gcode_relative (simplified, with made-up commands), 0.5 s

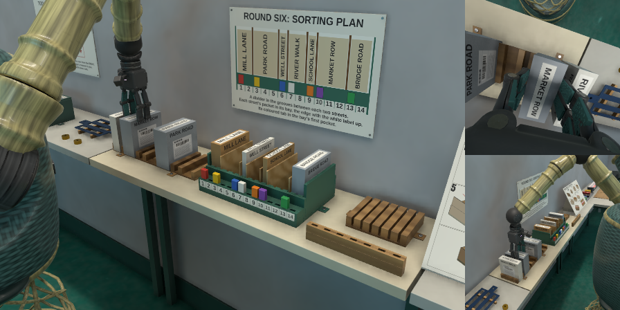R 536 304 141, 0 0 -100, -29 96 0, 57. Base. Camera 46 -1018 585, 50 77 -40, 83 -56 -3

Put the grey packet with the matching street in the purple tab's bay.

G91 G1 X2.3 Y-4.5 Z66.9 A0.0 B0.0 C0.0 S54.3
